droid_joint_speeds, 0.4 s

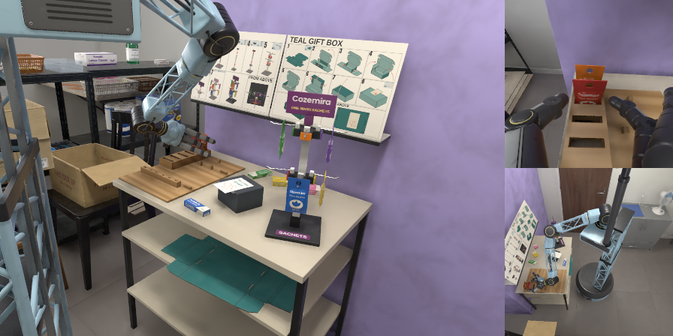R joints -36 105 47 83 16 -77 43, 450 699 87, 76 42 -50, 49 -87 1, 72, tips 0 -49 176, 30 124 157, 0 46 178, -30 125 156. Torso joints 830. Base. Camera 111 -694 552, 39 84 -37, 92 -39 7

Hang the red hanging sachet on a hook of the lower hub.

[-0.08, -0.02, -0.10, -0.14, 0.07, 0.13, 0.07, 0.53, 0.000, 0.000, 0.000, 0.000, 0.000, 0.000, 0.000, 0.000, 0.000, 0.000, 0.000, 0.000, 0.001, 0.000, 0.000, 0.000]
